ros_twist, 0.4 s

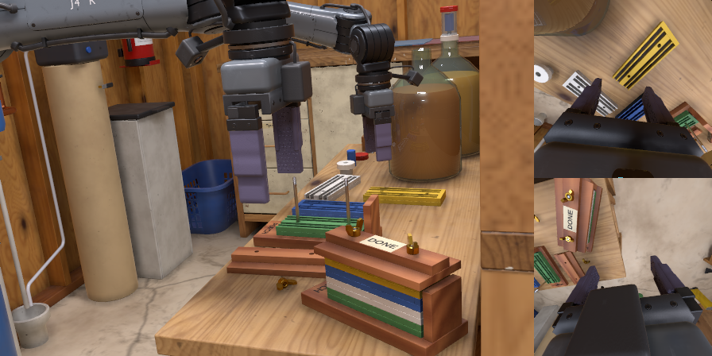R 262 -291 942, 0 0 -100, 0 -100 0, 94. L 244 306 817, 1 -1 -100, 46 -89 1, 72. Base. Camera 495 -854 1111, -38 89 -27, 93 36 -10

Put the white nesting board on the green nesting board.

right_twist: {linear: {x: 0.000, y: 0.000, z: 0.000}, angular: {x: 0.00, y: 0.00, z: 0.00}}
right_gripper: {position: 0.094}
left_twist: {linear: {x: -0.203, y: 0.070, z: -0.026}, angular: {x: 0.02, y: 0.01, z: 1.75}}
left_gripper: {position: 0.072}
cmd_vel: {linear: {x: 0.000, y: 0.000}, angular: {z: 0.000}}
